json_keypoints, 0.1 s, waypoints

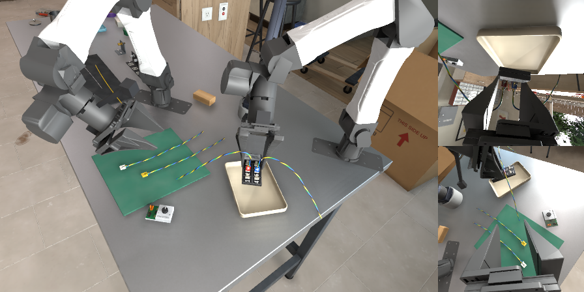R 351 -152 132, -23 70 -68, 97 21 -11, 50. L 275 57 65, 67 17 -72, -24 97 0, 44. Camera 736 92 533, -71 -19 -68, -33 94 9
{"right": {"points": [378.5, -236.4, 213.5, 317.1, -159.7, 136.1, 385.1, -145.0, 128.5]}, "left": {"points": [193.9, 36.7, 151.0, 267.1, 88.2, 64.9, 282.5, 26.4, 64.6]}}

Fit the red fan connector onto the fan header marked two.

{"right": {"points": [377.9, -235.9, 212.7, 316.2, -159.4, 135.5, 384.1, -144.5, 127.7]}, "left": {"points": [193.9, 34.3, 110.5, 264.9, 86.5, 24.8, 282.0, 35.5, 24.7]}}
